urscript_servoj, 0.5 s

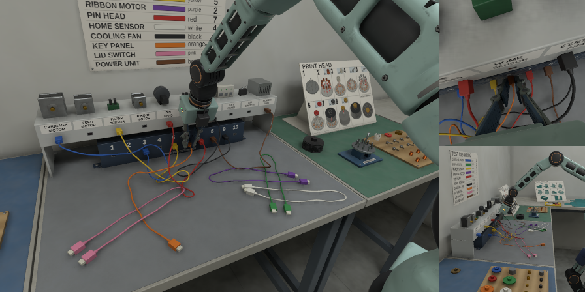R joints 20 55 10 80 -18 22 12, 717 -165 856, 41 -9 -91, -22 -98 0, 16. Torso joints 371. Base. Camera 86 258 1263, 66 -58 -49, -63 -77 6
servoj([0.3485, 0.9536, 0.1729, 1.3930, -0.3166, 0.3800, 0.2120])
rq_move(225)
set_torso([0.371])
set_base([0.000, 0.000, 0.0000])

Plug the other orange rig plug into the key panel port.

servoj([0.3526, 0.9160, 0.1779, 1.4176, -0.3117, 0.3982, 0.2096])
rq_move(207)
